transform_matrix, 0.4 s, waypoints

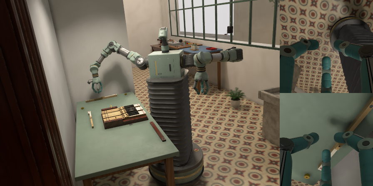R 58 -708 112, 2 0 -100, -79 -61 -2, 32, tips 0 -24 146, 21 12 146, -21 12 147. L 370 331 220, 0 0 -100, 52 -85 0, 32, tips 0 24 147, 20 -12 147, -21 -12 147. Base. Camera 1930 528 771, -87 -37 -31, -35 93 -12
right matrix: 0.609 -0.793 0.016 0.058 -0.793 -0.609 0.005 -0.708 0.006 -0.016 -1.000 0.112; gripper: 0.032; thumb: 0.000 -0.024 0.146; index: 0.021 0.012 0.146; middle: -0.021 0.012 0.147
left matrix: 0.854 0.520 0.000 0.370 0.520 -0.854 0.000 0.331 0.000 0.000 -1.000 0.220; gripper: 0.032; thumb: 0.000 0.024 0.147; index: 0.020 -0.012 0.147; middle: -0.021 -0.012 0.147
base: 0.000 0.000 0.000

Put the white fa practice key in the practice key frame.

right matrix: 0.615 -0.789 0.006 0.010 -0.789 -0.615 0.002 -0.761 0.002 -0.005 -1.000 0.072; thumb: 0.000 -0.023 0.147; middle: -0.022 0.012 0.146
left matrix: 0.853 0.522 0.004 0.371 0.522 -0.853 -0.009 0.331 -0.002 0.010 -1.000 0.220; gripper: 0.031; middle: -0.020 -0.012 0.147
